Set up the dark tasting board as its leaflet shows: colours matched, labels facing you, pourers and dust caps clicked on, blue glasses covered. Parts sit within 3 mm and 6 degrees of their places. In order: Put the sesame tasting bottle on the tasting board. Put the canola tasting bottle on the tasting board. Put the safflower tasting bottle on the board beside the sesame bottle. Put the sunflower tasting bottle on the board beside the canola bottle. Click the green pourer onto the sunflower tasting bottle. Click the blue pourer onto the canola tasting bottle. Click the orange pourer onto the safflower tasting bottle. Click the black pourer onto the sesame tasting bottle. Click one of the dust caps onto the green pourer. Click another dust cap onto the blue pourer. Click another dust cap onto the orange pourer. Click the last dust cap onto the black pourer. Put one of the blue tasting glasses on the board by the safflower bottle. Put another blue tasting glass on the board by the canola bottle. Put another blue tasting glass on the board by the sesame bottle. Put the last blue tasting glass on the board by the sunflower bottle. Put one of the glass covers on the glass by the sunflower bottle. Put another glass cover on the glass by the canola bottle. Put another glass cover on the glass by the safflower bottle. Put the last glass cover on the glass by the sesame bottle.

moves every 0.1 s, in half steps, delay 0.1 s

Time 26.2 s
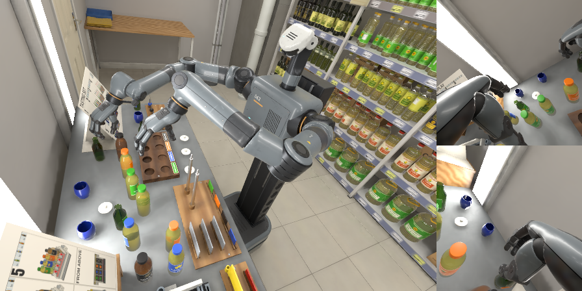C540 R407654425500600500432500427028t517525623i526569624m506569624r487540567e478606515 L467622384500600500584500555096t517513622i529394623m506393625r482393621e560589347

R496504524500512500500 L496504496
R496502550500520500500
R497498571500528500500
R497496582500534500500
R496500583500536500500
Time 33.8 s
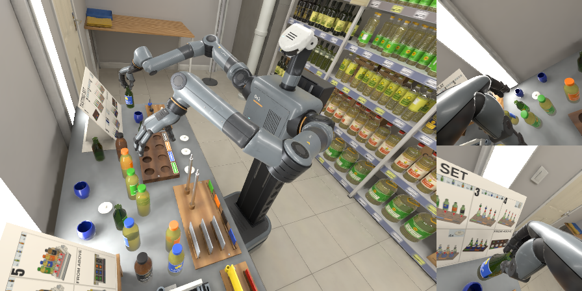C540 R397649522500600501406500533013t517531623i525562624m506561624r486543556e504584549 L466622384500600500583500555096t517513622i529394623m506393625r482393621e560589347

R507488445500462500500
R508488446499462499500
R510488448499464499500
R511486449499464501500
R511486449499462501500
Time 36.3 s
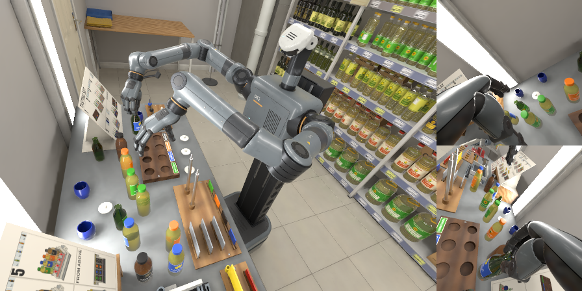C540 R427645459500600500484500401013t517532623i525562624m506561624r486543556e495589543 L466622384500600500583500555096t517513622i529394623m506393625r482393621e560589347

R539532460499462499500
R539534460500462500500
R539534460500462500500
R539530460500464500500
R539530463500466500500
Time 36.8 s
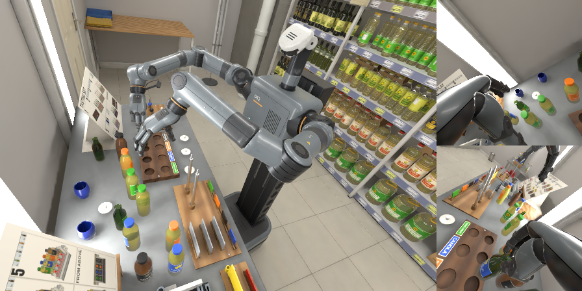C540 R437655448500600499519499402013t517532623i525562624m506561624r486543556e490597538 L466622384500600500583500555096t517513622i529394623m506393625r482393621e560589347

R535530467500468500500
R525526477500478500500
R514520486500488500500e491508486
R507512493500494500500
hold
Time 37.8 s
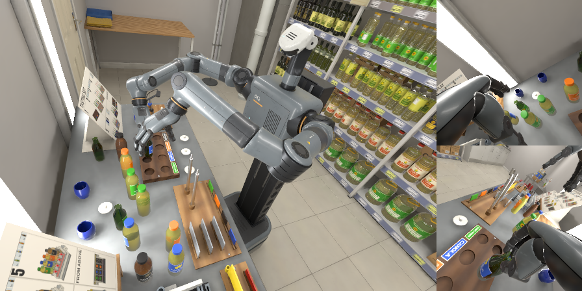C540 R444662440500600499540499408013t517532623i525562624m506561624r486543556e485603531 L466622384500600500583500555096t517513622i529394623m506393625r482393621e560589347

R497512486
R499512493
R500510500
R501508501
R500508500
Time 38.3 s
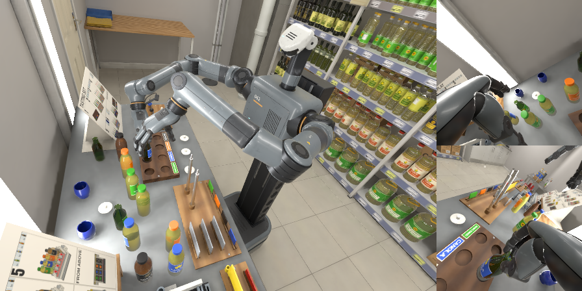C540 R444666438500600499540499409013t517532623i525562624m506561624r486543556e484606529 L466622384500600500583500555096t517513622i529394623m506393625r482393621e560589347

R500508500
R500508500
R501508501
R501508501
hold
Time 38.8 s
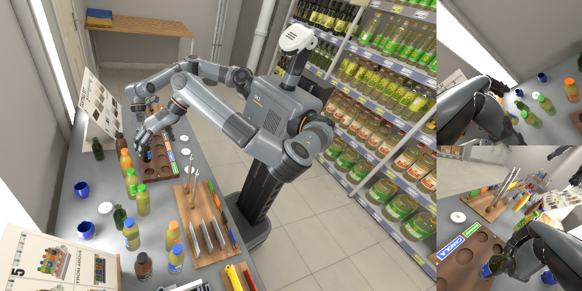C540 R444668438500600499540499409013t517532623i525562624m506561624r486543556e484607528 L466622384500600500583500555096t517513622i529394623m506393625r482393621e560589347

hold
hold
R501504499
R501508499
R500510500
R500508500
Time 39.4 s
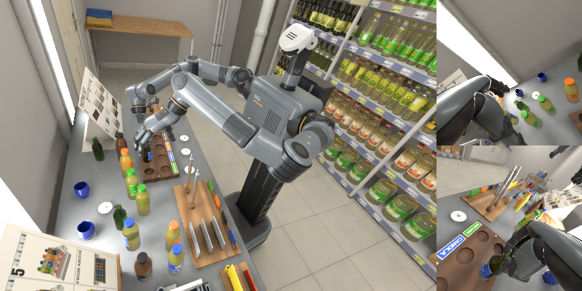C540 R444670438500600499540499409013t517532623i525562624m506561624r486543556e484607528 L466622384500600500583500555096t517513622i529394623m506393625r482393621e560589347

R500508500
hold
R501502499
R501502499t502517494i499491497m500491496
Rt501506499i500497499m500497499
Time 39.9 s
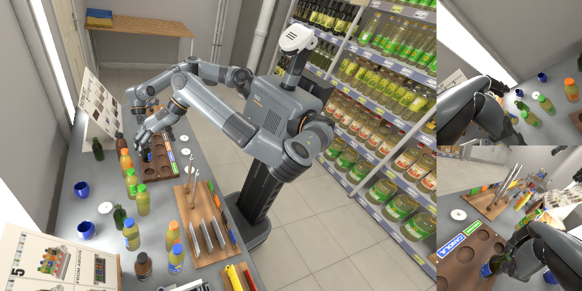C540 R444671438500600499540499409014t517531623i525562624m506561624r486543556e484608528 L466622384500600500583500555096t517513622i529394623m506393625r482393621e560589347

Rt500499500i500501500m500501500
Rt500499500
Rt500499500i500502500m500502500
Rt500498500i500503500m500502500
Rt500496500i501505500m500506500r500499502
Rt500495500m500506500r500499505
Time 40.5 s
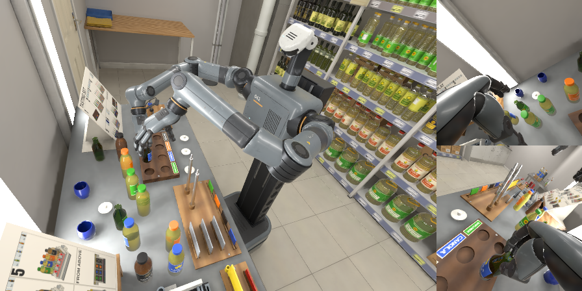C540 R444672438500600499540500409019t517528623i525565624m506563624r486543556e484608528 L466622384500600500583500555096t517513622i529394623m506393625r482393621e560589347

R500500500t500497500r500499505
Rr500499505
Rr500499505
Rr500499504
Rr500499503
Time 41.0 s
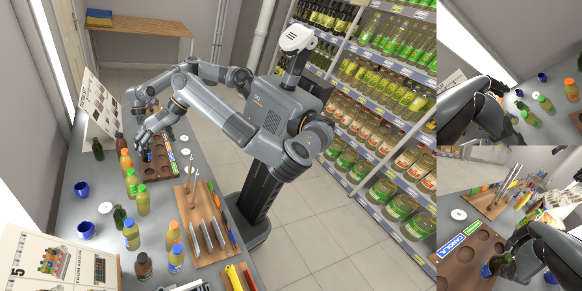C540 R443672438500600499540499409028t517524623i526569624m506569624r487541564e484608528 L466622384500600500583500555096t517513622i529394623m506393625r482393621e560589347

hold
hold
R501492501
R500482500t500498500i500502500m500502500
R497464500500502500500
R494448500500504500500i500502500
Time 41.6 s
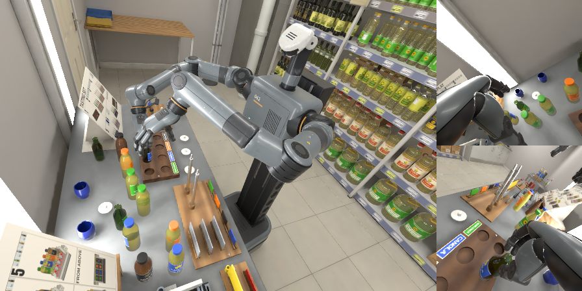C540 R444670438500600499540499409029t517524623i526569624m506570624r487540566e484608528 L466622384500600500583500555096t517513622i529394623m506393625r482393621e560589347

R480438500500510500500e499472501
R465438499501518499500
R449438497501526499500
R438440497500530500500
R431448499500532500500
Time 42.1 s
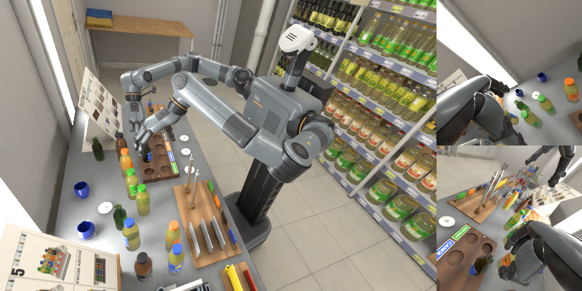C540 R436654437500600500528500404032t517522623i526571624m506571624r487540566e483602527 L467622384500600500583500555096t517513622i529394623m506393625r482393621e560590347

R429458497500536500500
R428468499500536503500
R428478499500536503500
R426492497500536500500
R426504497500536500500e487498465
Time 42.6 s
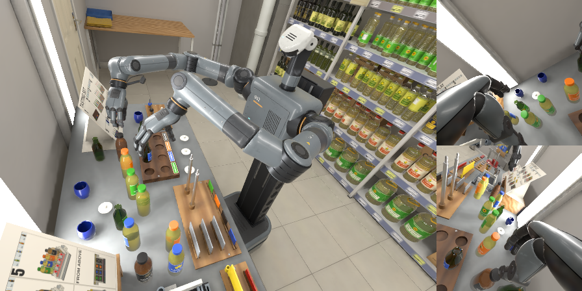C540 R417644437500600500496500400032t517522623i526571624m506571624r487540566e480600521 L466622384500600500583500555096t517513622i529394623m506393625r482393621e560590347

R426520497500536503500
R428532499500536503500
R431548499501536501500
R434560499500534503500
R443568497500528503500
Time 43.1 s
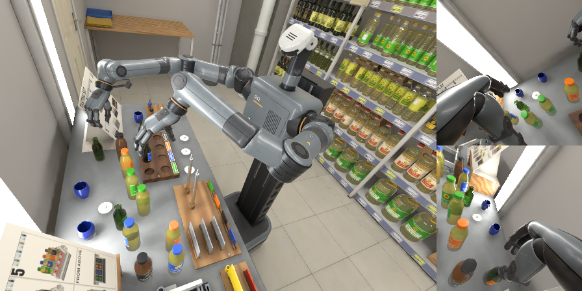C540 R397650437501600500463500407032t517522623i526571624m506571624r487540566e477603510 L466622384500600500583500555096t517513622i529394623m506393625r482393621e560590347

R456568499500522503500
R472556500501514501500
R487538501501506501500
R496520499500502503500
hold
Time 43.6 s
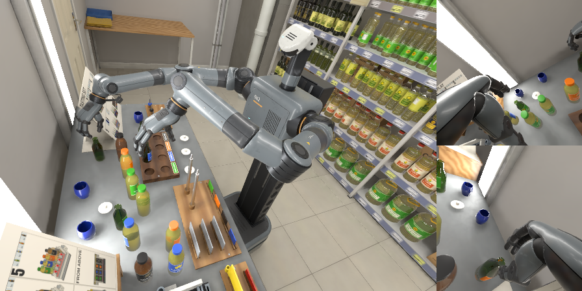C540 R387666436501600500447501415032t517522623i526571624m506571624r487540566e476610500 L466622384500600500583500555096t517513622i529394623m506393625r482393621e560590347

hold
hold
R501504501
R501510501
R501518501
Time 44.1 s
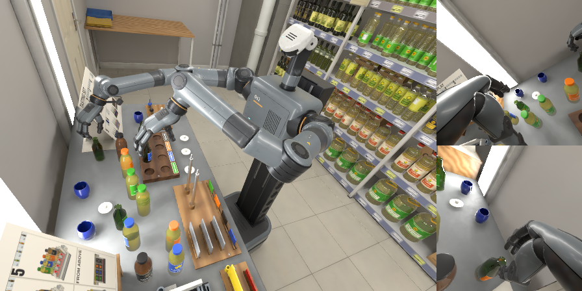C540 R387666436500600500447500415032t517522623i526571624m506571624r487540566e476610500 L466622384500600500583500555096t517513622i529394623m506393625r482393621e560590347

R500524500
R500526500
R501524499
R500518500
R500512500t500503500i500498500m500498500
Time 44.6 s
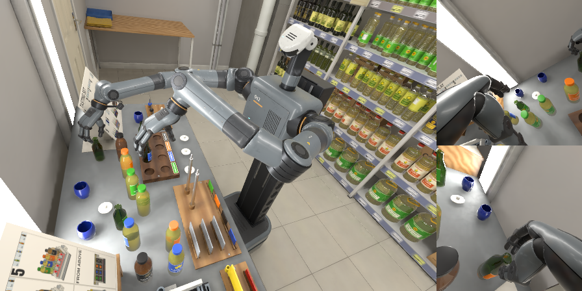C540 R387672436500600500447500415032t517522623i526571624m506571624r487540566e476613499 L466622384500600500583500555096t517513622i529394623m506393625r482393621e560590347

R500508500t500505500i500496500m500495500
Ri500496500
Rt500504500i500496500m500495500
R501500501t500503500i500496500m500495500
Rt500503500i500496500m500495500
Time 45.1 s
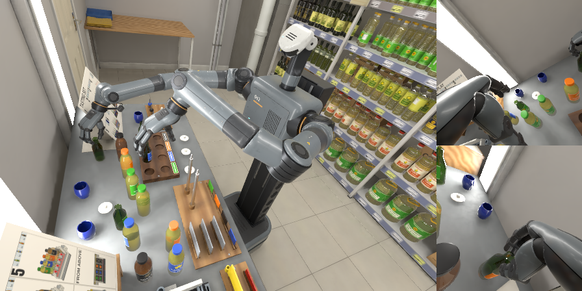C540 R387674436500600500447500415023t517527623i525567624m506566624r487540566e476613499 L466622384500600500583500555096t517513622i529394623m506393625r482393621e560590347

Rt500503500i500496500m500495500
Rt500504500i500496500m500495500
Rt501500500i500499500m500499500
Rt501510498i500496499m500496498r500500499
Rt502520493i499492497m500492495r500500497
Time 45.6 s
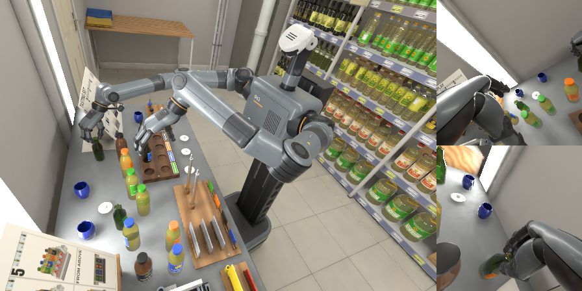C540 R387674436500600500447500415016t517529624i525563625m506561625r487540566e476613499 L466622384500600500583500555096t517513622i529394623m506393625r482393621e560590347

Rt503527490i499488496m500488494
Ri499488495r500500497
R501498499i499486495m500487494r500500497
R503488500500502500500t501518494i499490497m500490496e500490508
R506474503500508500500t501516494r500500497e500480525
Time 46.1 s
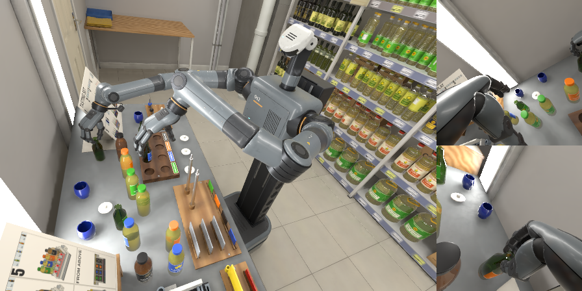C540 R387675436500600500447500415012t517532623i525562624m506561624r487540562e476613500 L466622384500600500583500555096t517513622i529394623m506393625r482393621e560590347

R514450506500516500500r500500497e504470549
R523432508500524500500e506462562
R528414511500530500500t501520494i499489497m500490496r500501498e512454565
R533408510500534500500t502523492i499488496m500489495e512448559
R533402510500538500500t502525490i499487495m500487494r500501499e514450551
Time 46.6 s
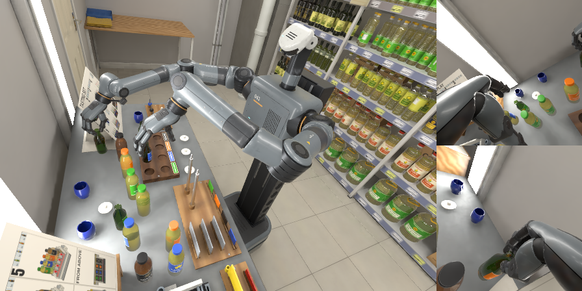C540 R391660438500600500434500425013t517532623i525562625m506560624r487540558e477605512 L466622384501600500583500555096t517513622i529394623m506393625r482393621e560589347

R533406510499538499500t502525490r500501499e514460537
R530404510499536499500r500501499e511456525
R533410513501536499500r500501499e510464518
R531418511500536500500
R534440511500536500500
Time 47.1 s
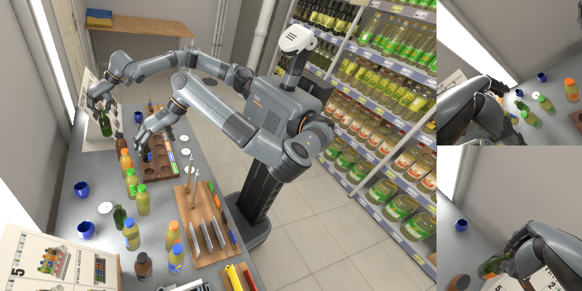C540 R400635441499600500412499452012t517532623i525562624m506560624r487542557e481593522 L466622384500600500583500555096t517513622i529394623m506393625r482393621e560589347

R533462510501536499500
R530480510500538497500
R530492510500538497500
R531498511500536500500
R533500510500536500500
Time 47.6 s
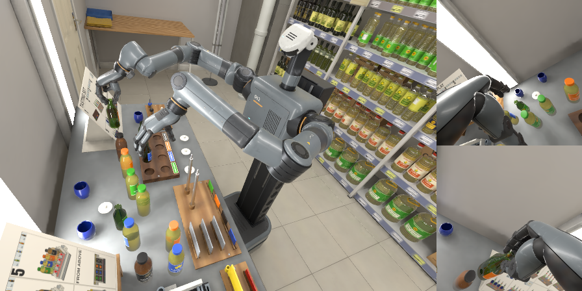C540 R408626444500600500401500485012t517532623i525562624m506560624r486542556e483589524 L466622384500600500583500555096t517513622i529394623m506393625r482393621e560590347

R533500510501536499500
R531500511501536499500
R531504511501536499500
R533508510501536499500
R533514510501536499500
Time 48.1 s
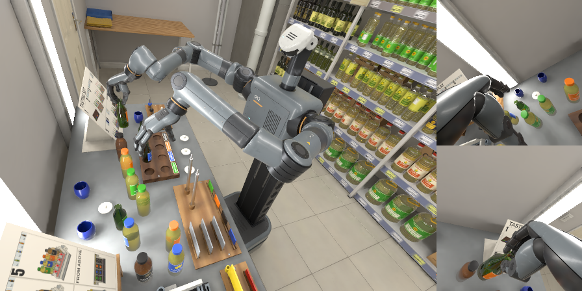C540 R418626447500600500403500523012t517532623i525562624m506560624r486542556e483589524 L466622384500600500583500555096t517513622i529394623m506393625r482393621e560590347

R533532510500536500500e497500494
R531550511500536500500e496506493
R531564511501536499500
R531574511501536499500
R530578510501536499500
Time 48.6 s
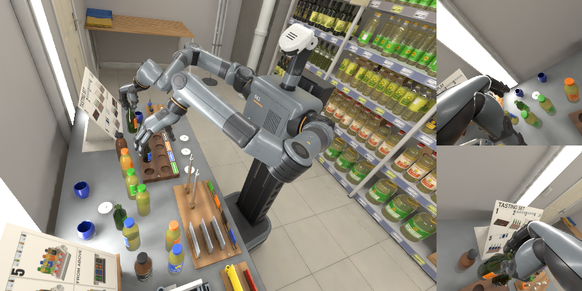C540 R426639450500600500416500554012t517532623i525562624m506560624r486542556e481593522 L466622384500600500583500555096t517513622i529394623m506393625r482393621e560589347

R530578510500536500500
R531578508500534500500
R530572510500530500500
R520554508501522499500
R513534504501514499500
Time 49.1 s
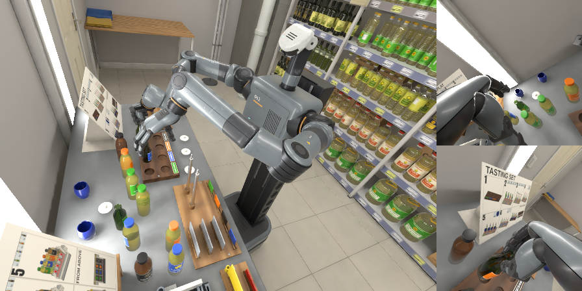C540 R434660453500600500436500577012t517532623i525562624m506560624r486542556e479602519 L466622384500600500583500555096t517513622i529394623m506393625r482393621e560589347

R506516503500508500500
hold
hold
hold
hold
